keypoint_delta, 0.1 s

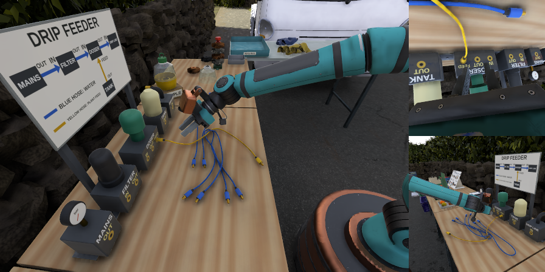R -96 426 551, -76 59 -25, 32 1 -95, 30. Camera 1308, -2 64 77, 100 4 0

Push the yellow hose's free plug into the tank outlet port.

R532501515508499457527498466
